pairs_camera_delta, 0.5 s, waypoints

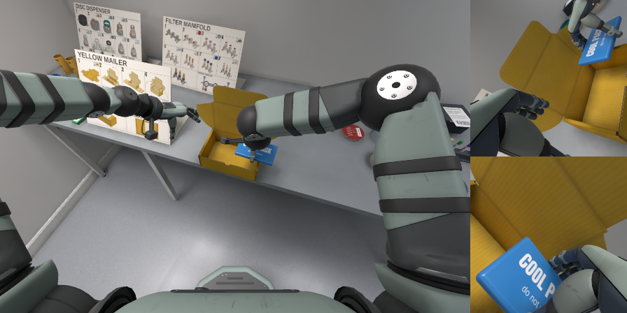R 70 -27 671, 0 58 82, 32 -78 55, 77, tips 13 -10 103, 17 80 106, 4 80 105, -11 79 102. L -159 -91 633, 10 49 86, -76 60 -25, 81, tips 13 10 103, 18 -89 104, 3 -89 105, -10 -90 102. Base. Head 0 55. Camera 1465, 0 -57 -82

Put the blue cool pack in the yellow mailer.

R: position x=-81 y=-31 z=+26 rotation rx=+0.0 ry=-0.2 rz=-0.4 grip=-15 thumb thumb_x=-1 thumb_y=+17 thumb_z=+4 index index_x=-1 index_y=-7 index_z=+1 middle middle_x=+0 middle_y=-8 middle_z=+0 ring ring_x=+0 ring_y=-4 ring_z=+0 | L: position x=+0 y=+0 z=+0 grip=-1 thumb thumb_x=+0 thumb_y=+0 thumb_z=+0 index index_x=+0 index_y=+0 index_z=+0 middle middle_x=+0 middle_y=+0 middle_z=+0 ring ring_x=+0 ring_y=+0 ring_z=+0 | base forward=+0 left=+0 turn_left=+0.0 | head pan=+0.0 tilt=-0.1
